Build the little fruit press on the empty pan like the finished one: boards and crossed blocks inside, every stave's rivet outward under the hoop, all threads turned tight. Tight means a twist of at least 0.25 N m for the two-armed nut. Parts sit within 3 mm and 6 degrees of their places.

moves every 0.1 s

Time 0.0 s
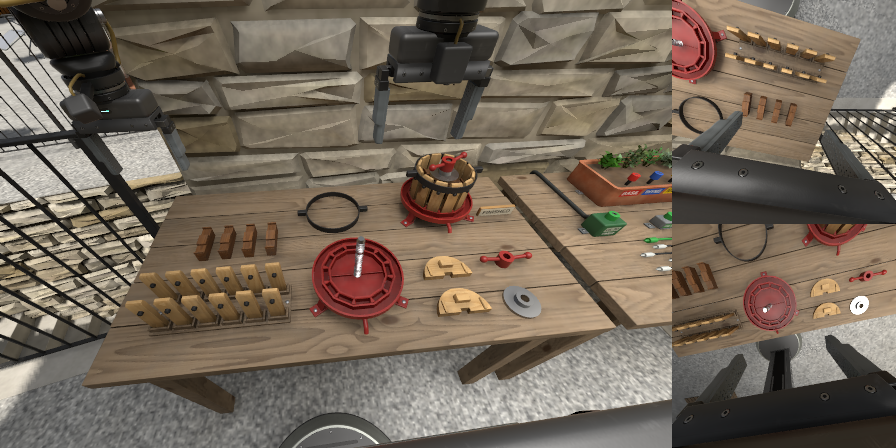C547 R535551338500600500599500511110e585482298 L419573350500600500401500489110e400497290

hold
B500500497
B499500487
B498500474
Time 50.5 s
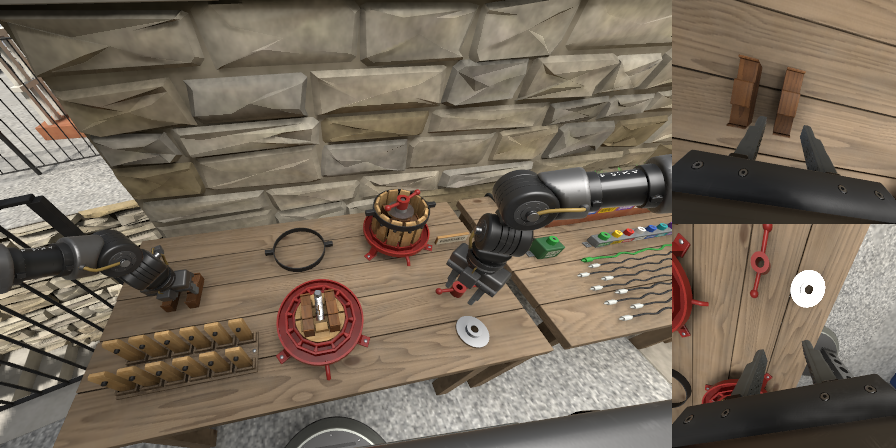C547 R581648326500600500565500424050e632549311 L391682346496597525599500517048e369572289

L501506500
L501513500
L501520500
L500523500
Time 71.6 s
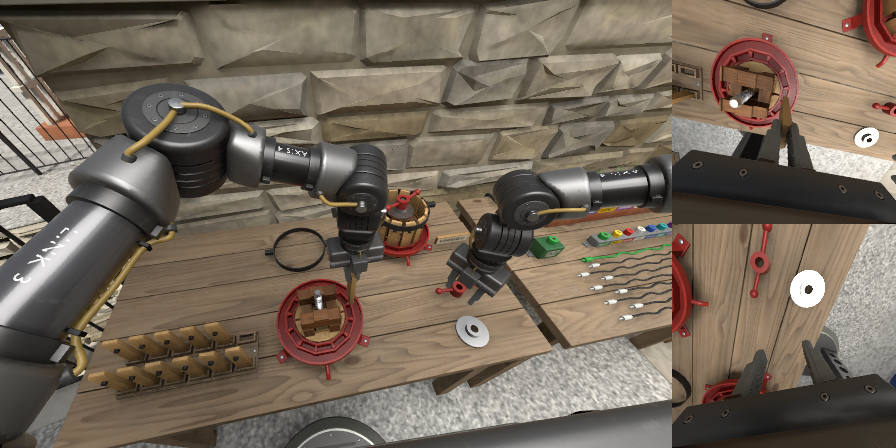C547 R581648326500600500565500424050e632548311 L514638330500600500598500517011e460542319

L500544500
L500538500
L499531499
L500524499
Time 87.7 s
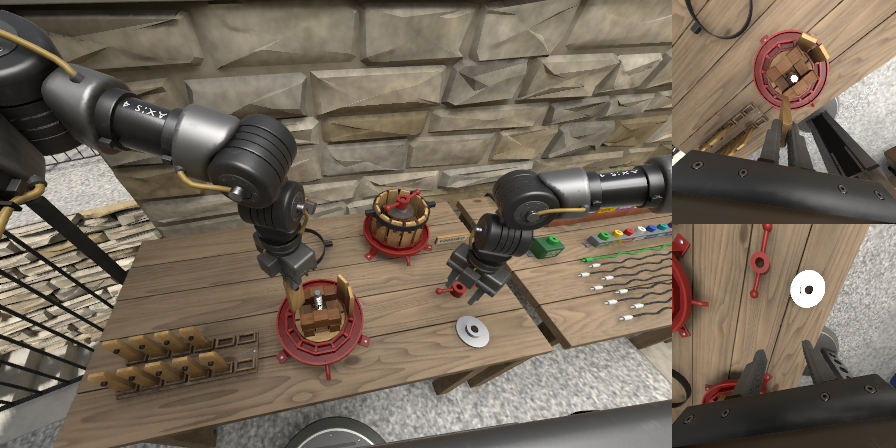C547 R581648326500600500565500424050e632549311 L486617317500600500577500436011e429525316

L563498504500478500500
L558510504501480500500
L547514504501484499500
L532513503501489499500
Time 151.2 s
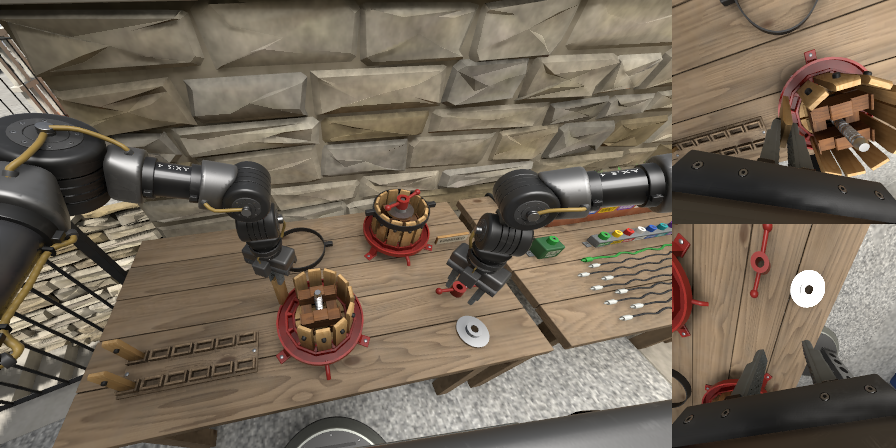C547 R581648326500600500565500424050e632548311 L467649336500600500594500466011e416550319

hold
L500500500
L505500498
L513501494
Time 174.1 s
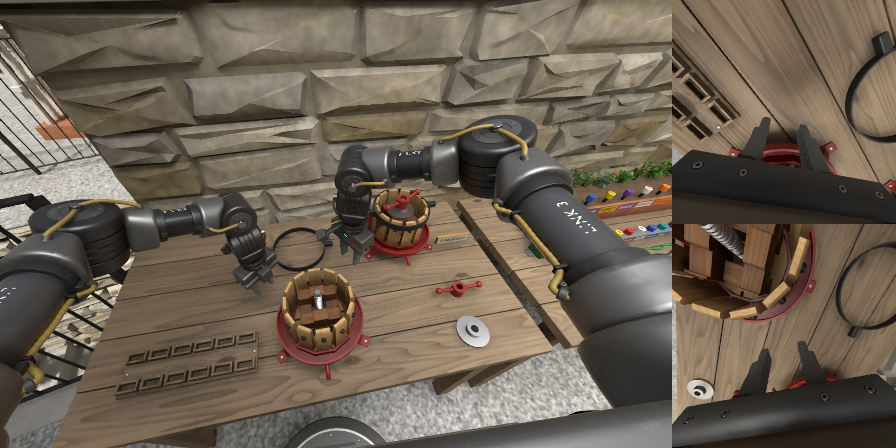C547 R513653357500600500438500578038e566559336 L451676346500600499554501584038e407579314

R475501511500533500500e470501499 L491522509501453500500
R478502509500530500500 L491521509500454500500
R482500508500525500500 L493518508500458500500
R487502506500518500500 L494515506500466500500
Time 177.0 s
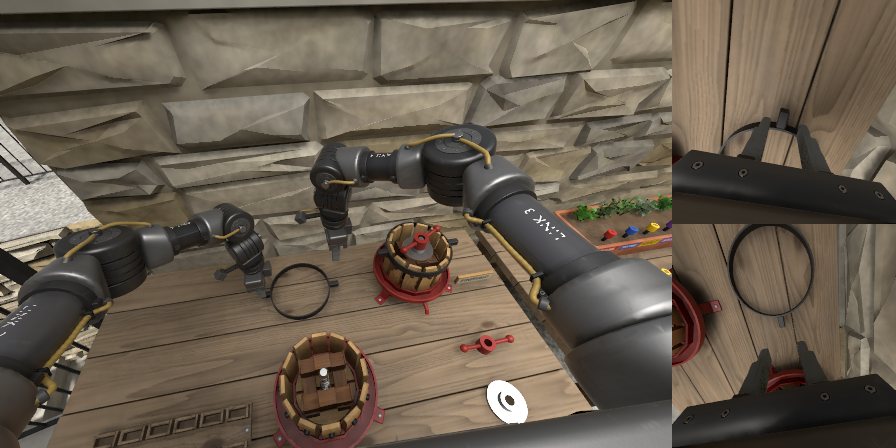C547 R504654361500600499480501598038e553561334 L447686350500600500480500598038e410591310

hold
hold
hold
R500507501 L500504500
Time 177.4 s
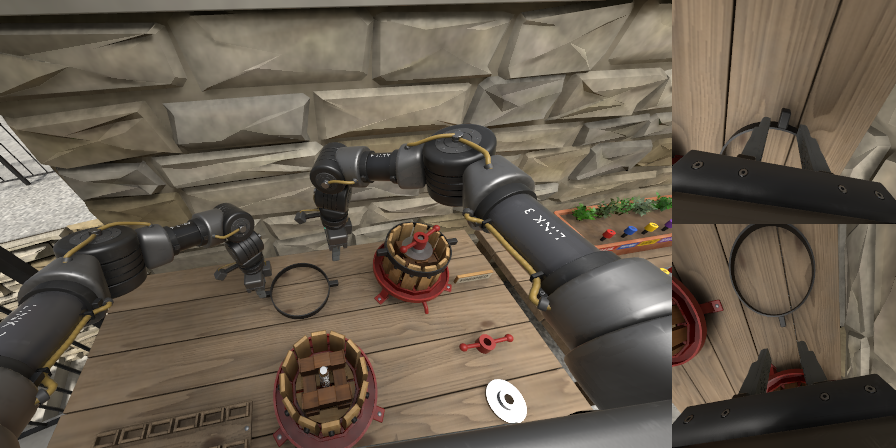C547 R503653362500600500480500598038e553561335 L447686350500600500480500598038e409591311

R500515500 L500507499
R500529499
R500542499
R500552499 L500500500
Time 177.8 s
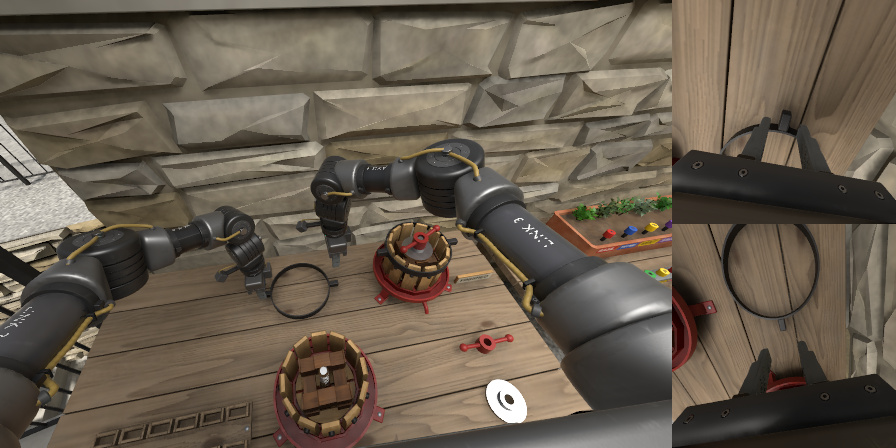C547 R503664362500600499480501598038e551569334 L447687350500600500480500598038e410592310

R499554499
R500548499501501500500
R500538499
R500526500
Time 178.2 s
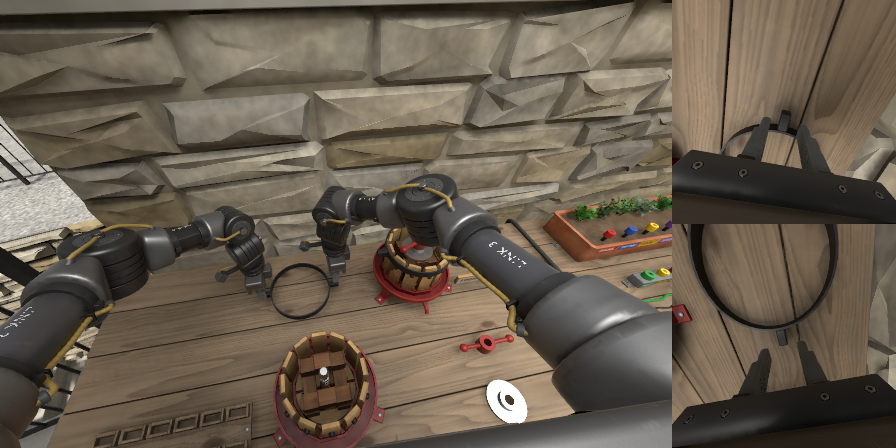C547 R503683361500600499481501598038e546582330 L447688350500600500480500598038e410592310

R500516500
R500508500
hold
hold
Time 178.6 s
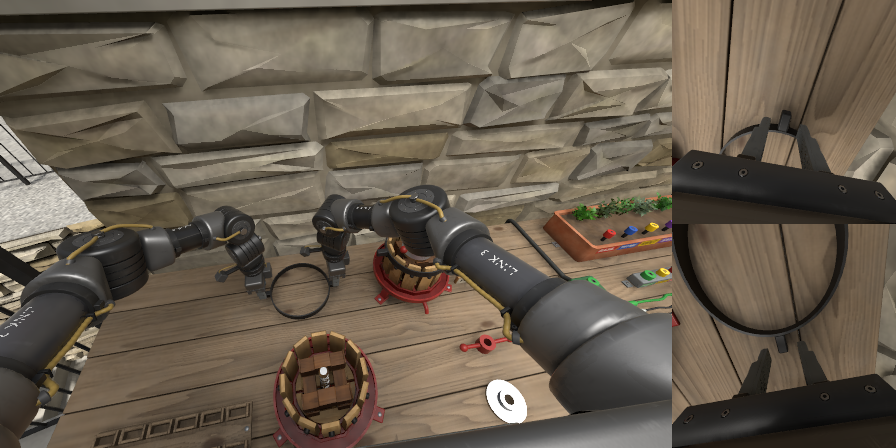C547 R503688361500600500481500598038e544586328 L447688350500600500480500598038e410592310

hold
R500504500 L500505500500501500500
R500510499 L500511501500502500500
R500518498500501500500 L500518502500502500500
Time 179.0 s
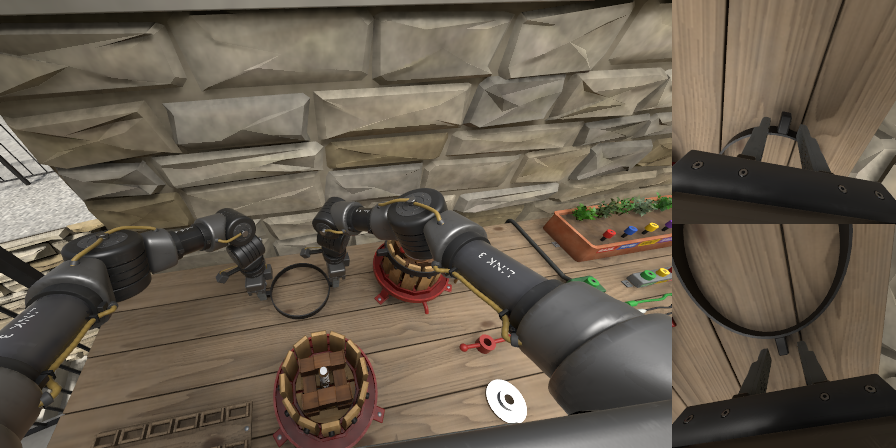C547 R503689361500600500481500598038e543587328 L447689350500600500482500598038e411593310

R500521499 L500520503500502500500
R500518499500501500500 L500518502500502500500
R500512499 L501512501
L500506500
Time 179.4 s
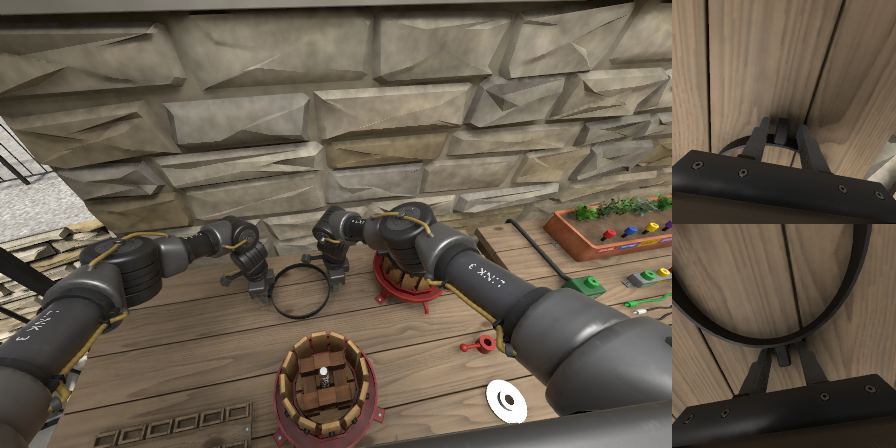C547 R503697360500600500482500598038e540592325 L447697351500600500484500599038e415596310

L500502500
hold
R500500501500500500462 L500500500500500500462
hold
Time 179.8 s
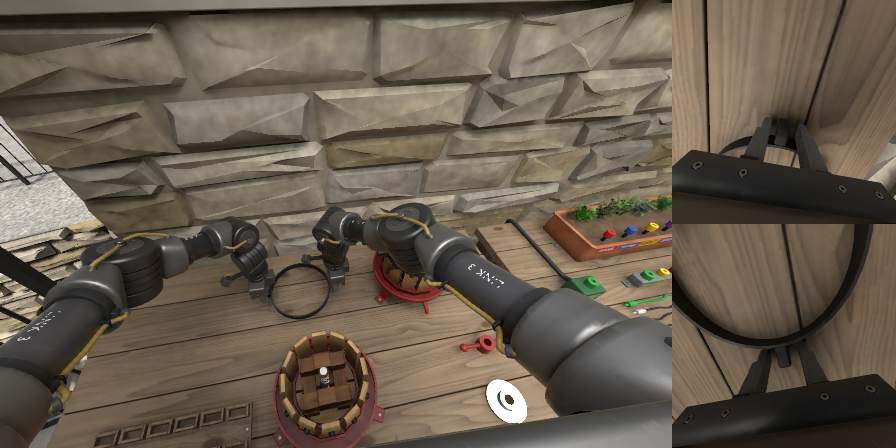C547 R503697360500600500482500598032e539593324 L447697351500600500484500599027e415597310

hold
hold
hold
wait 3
R500492499 L500492500
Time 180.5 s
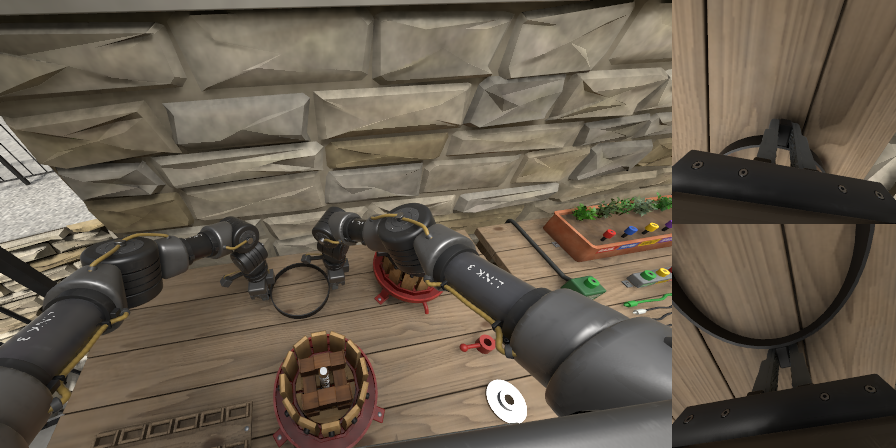C547 R503697360500600500482500598016e539593324 L447697351500600500484500599016e415597310

R501482498 L501482499
R503467495e525472518 L503466495
R507456488e534465521 L507455488
R511449481e540462520 L511449482e480466506
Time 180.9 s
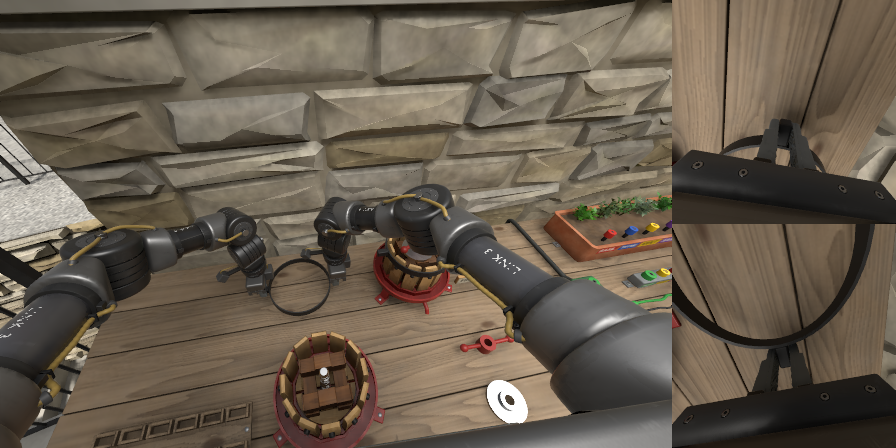C547 R504688359500600500483500598016e548584330 L448688349500600500483500599016e410591310

R514448476e540465516 L514447477e484456509
R515450473e536468512 L515449473e490450511
R515451473e532469508 L515450473e493447510
R514450473e528466506 L515450473e498444509
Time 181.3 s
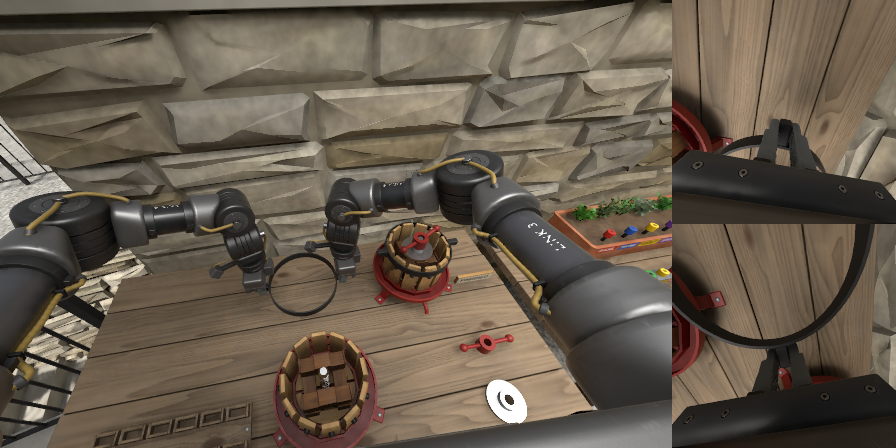C547 R510666349500600501483499599016e563570335 L454666339499600500483500599016e405573314

R514450474e522458505 L514451473e502445506
R515452472499498500500e519452503 L516452471e503450504
R517456469e517452500 L517456468e509455502
R519466466e519466498 L519466466e513462503
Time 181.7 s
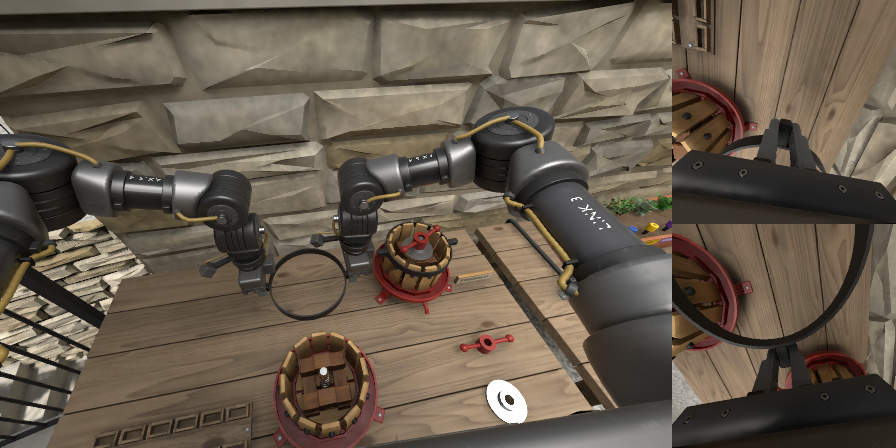C547 R516647338500600501482499598016e571553336 L460647328500600500483500599016e406553316

R519477467e517480498 L519477466499501500500e514474503
R515486474e513490498 L515486474e512487503
R510492484e507493499 L509491483e508494501
R504496493 L504496492e504497501
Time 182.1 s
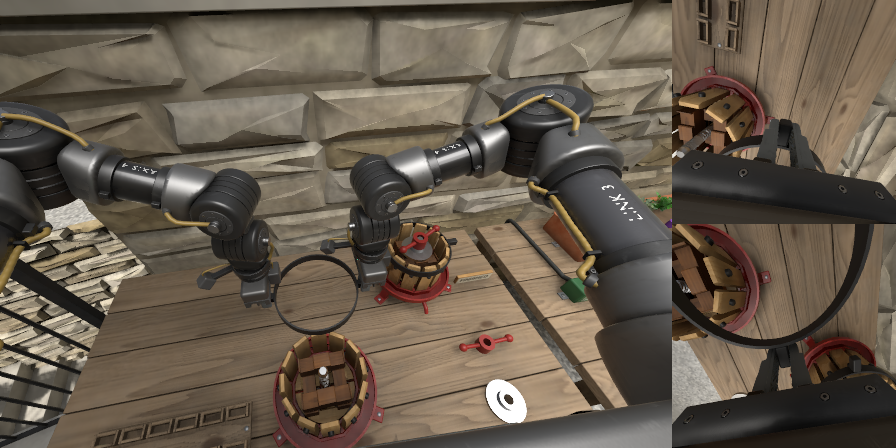C547 R521641328499600500482500598016e576547336 L465640318500600500483500599016e410546317

R501498497 Le502498500
R500499499 L499499499500501500500
hold
hold
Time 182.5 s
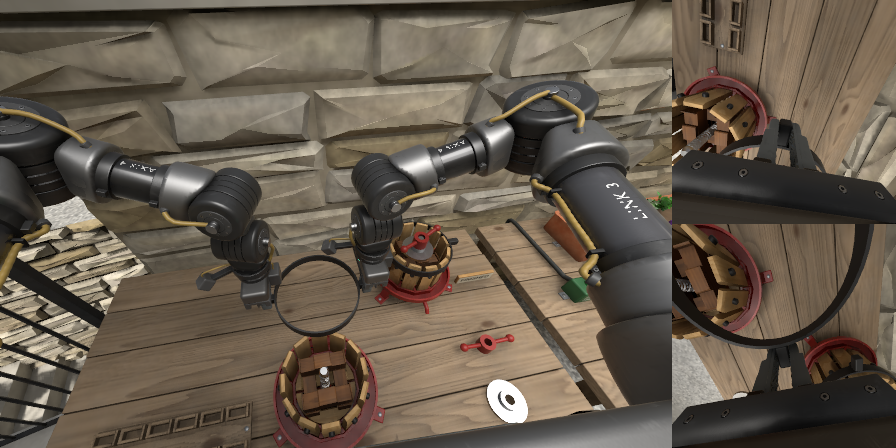C547 R522640327500600500482500598016e577546335 L466640317500600500483500599016e411544317

B496500500
L500500500 B485500500
B470500500
B456500500
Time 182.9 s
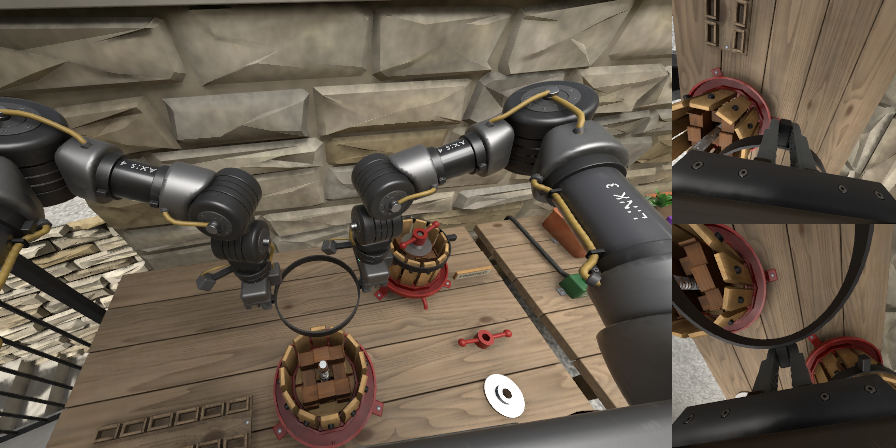C547 R522640326500600499482501598016e577546332 L466640315500600499483501599016e411545314

B448500499
B445500499
B448500499
B455500500
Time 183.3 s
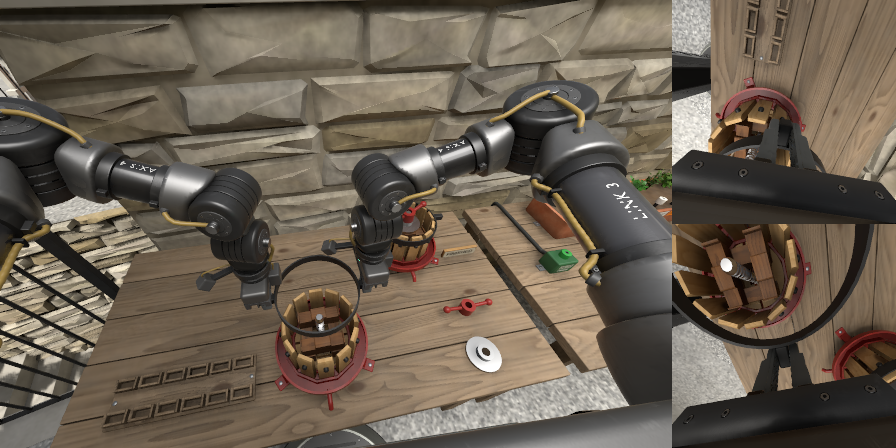C546 R522639328499600501482499598016e577547338 L466639318500600500483500599016e411545319

B468500500
B483500500
hold
hold
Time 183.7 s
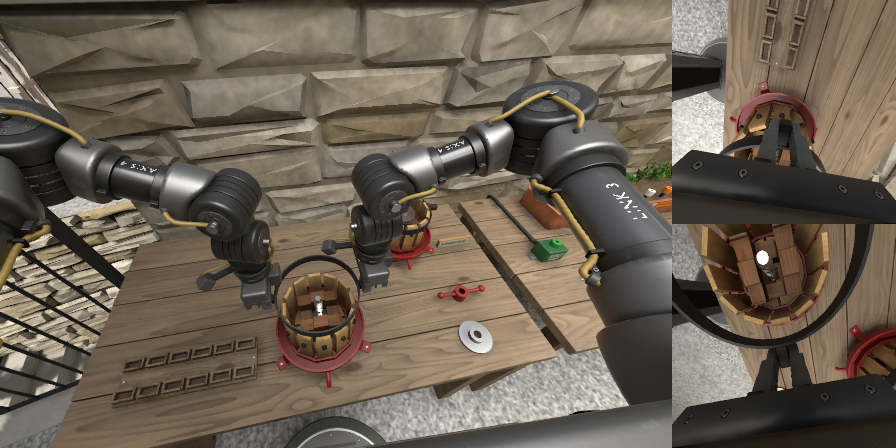C547 R522640327500600500482500598016e577547336 L466640317500600500483500599016e411545317

hold
hold
hold
R500504498500500500500 L500503498500500500500
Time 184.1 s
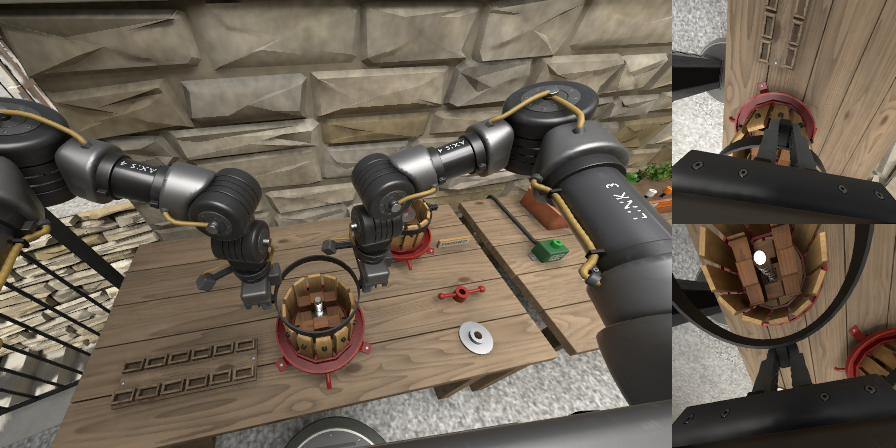C547 R522640327500600500482500598016e577547335 L466640317500600500483500599016e411545317

R500509499 L500509499
R500513499 L500513499
R500514499 L500513498
R500513497 L500513497
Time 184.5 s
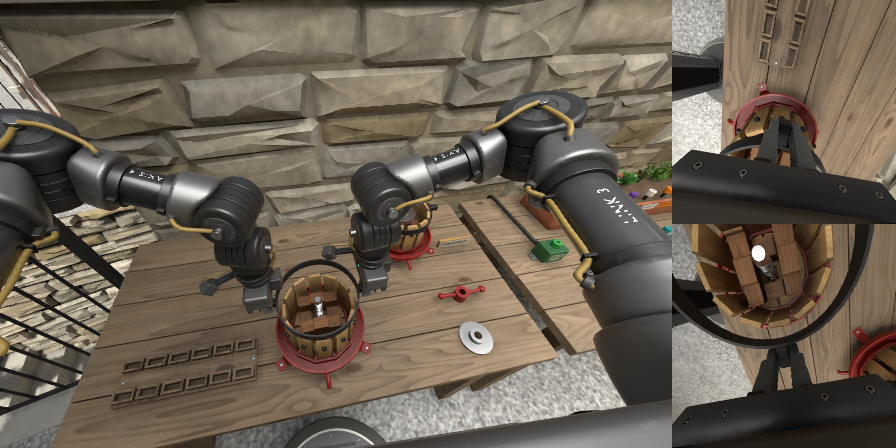C547 R522645326500600500482500598016e577550335 L466644316500600499483501599016e411549317

R500511497 L500510497
R500506498 L500506498
hold
hold
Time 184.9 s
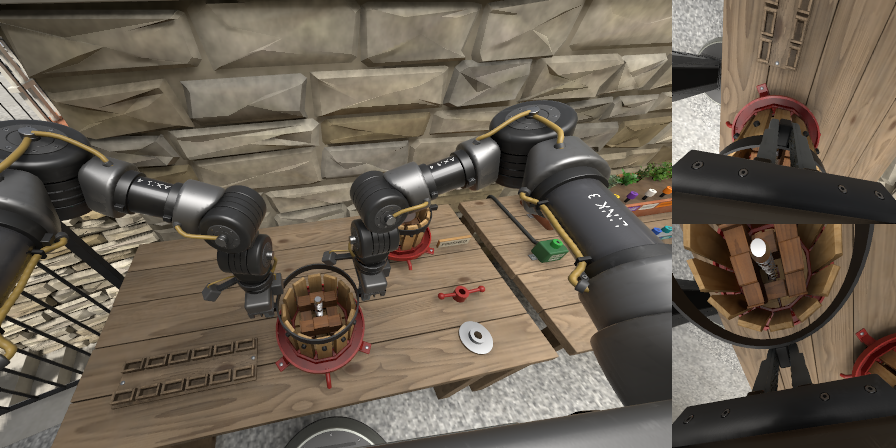C547 R522648326500600500482500598016e576553336 L466648316500600499483500599016e412551318

hold
hold
R500501500 L500502500
R500504501 L500505501
R500507501 L500508501
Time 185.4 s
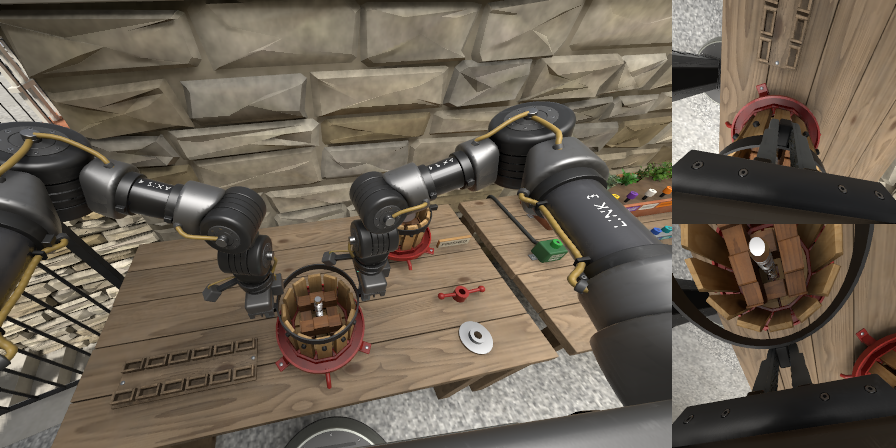C547 R522649326500600500482500598016e576554336 L466649316500600500483501599016e412552318

R500508501 L500509501
R500510500 L500510500
R500511499 L500511499
R500511499 L500511499
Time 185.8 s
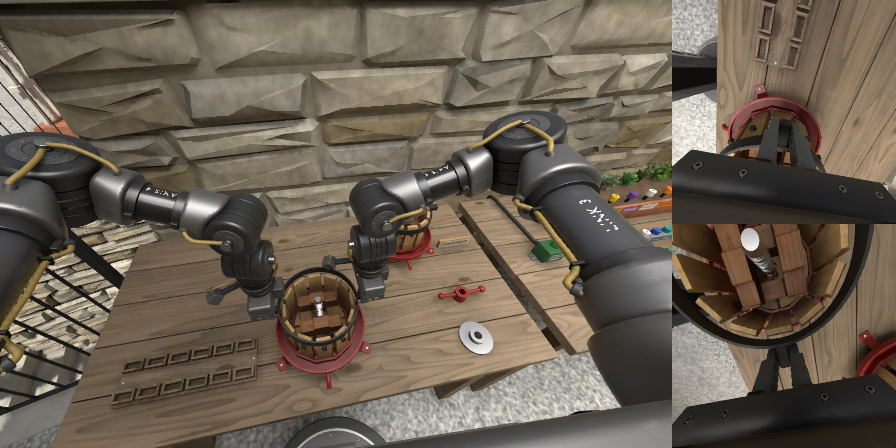C547 R522652326500600500482500598016e576557336 L466652316500600499483501599016e412556318

R500511500 L500511500
R500511500 L500511500
R500510500 L500510500
R500506500 L500506499
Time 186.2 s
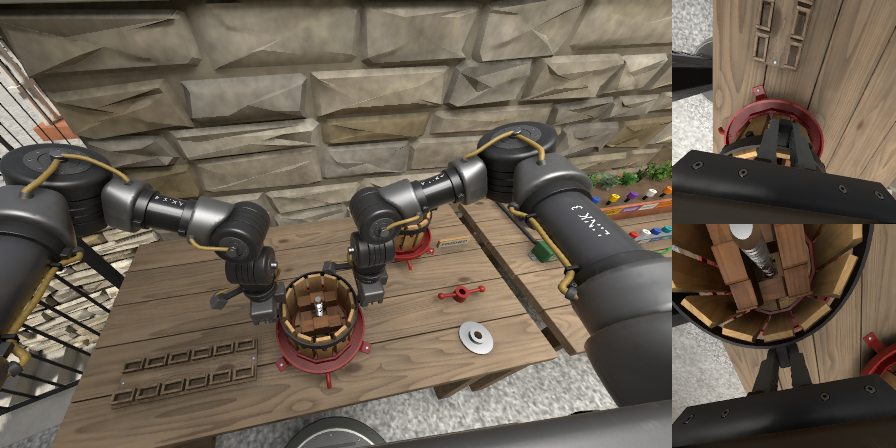C547 R522658326500600500482500598016e575561336 L466658316500600499483501599016e412560318

hold
R500499499
hold
hold
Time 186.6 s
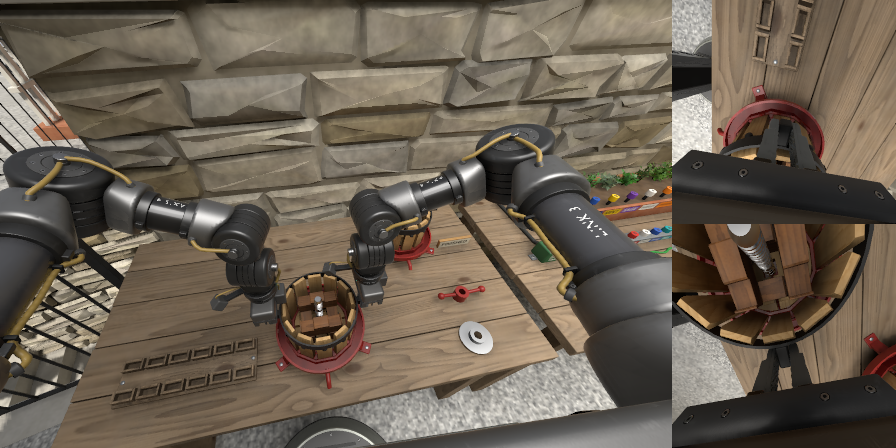C547 R522658326500600500482500598016e575562336 L466658316500600500483500598016e412560318

hold
R500500500500500500514 L500500500500500500514
hold
hold
hold
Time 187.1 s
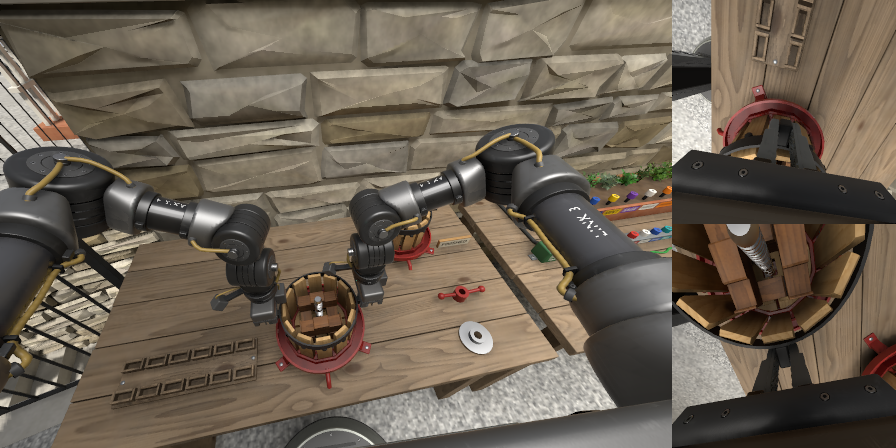C547 R522658326500600500482500598016e575562336 L466658316500600500483500598016e412561318

hold
hold
hold
hold
